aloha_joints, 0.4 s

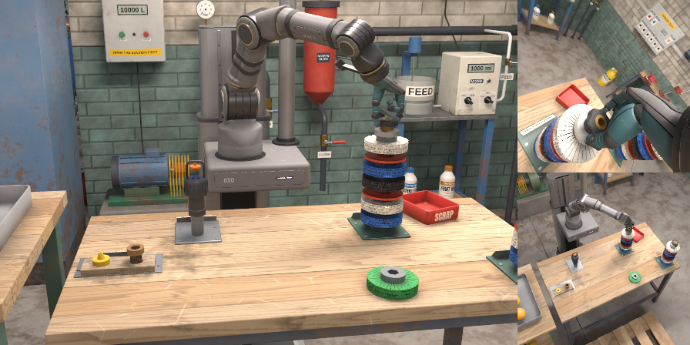R joints -6 30 32 72 21 71 -77, 431 309 278, 0 0 -100, -25 97 0, 28, tips 12 10 105, 13 65 105, 5 36 58. Torso joints 501. Base. Camera 1673 -155 559, -95 12 -30, 13 99 0
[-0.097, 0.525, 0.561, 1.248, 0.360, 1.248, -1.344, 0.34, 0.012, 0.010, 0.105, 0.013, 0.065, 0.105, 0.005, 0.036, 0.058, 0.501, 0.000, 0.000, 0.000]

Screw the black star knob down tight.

[-0.290, 0.156, 0.363, 1.694, 0.090, 0.670, -0.243, 0.15, 0.015, 0.028, 0.102, 0.014, 0.048, 0.102, 0.005, 0.036, 0.055, 0.501, 0.000, 0.000, 0.000]
